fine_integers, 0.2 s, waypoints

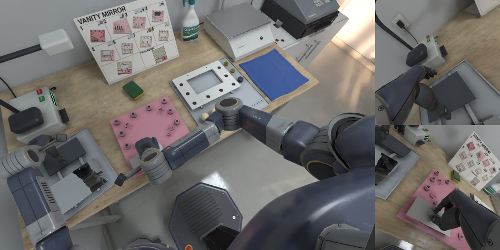R 385 142 942, 0 0 -100, 100 0 0, 0, tips 15 36 124, 17 56 126, 7 45 63, -10 43 56, -22 41 51. L 572 437 940, 0 -1 -100, -98 -18 0, 96, tips 15 12 123, 21 -106 124, 4 -106 125, -13 -107 122, -28 -104 102. Base. Camera 153 118 1611, 37 -24 -90, -49 -87 3
38464,14193,94200,-22143,-22237,44,0,1545,3566,12421,1651,5628,12570,666,4482,6274,-1027,4296,5572,-2191,4141,5113,57181,43685,94049,24059,-20118,71,9600,1505,1201,12308,2109,-10567,12423,400,-10621,12530,-1253,-10690,12154,-2813,-10437,10222,0,0,0

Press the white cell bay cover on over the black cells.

38464,14193,94200,-22141,-22241,51,0,2020,6100,11395,2078,3103,11332,665,4480,6259,-1061,4247,5596,-2124,4055,5194,57137,43666,94026,24034,-20185,69,9600,1504,1200,12308,2110,-10567,12423,400,-10621,12530,-1254,-10691,12154,-2814,-10437,10222,-9,15,-3
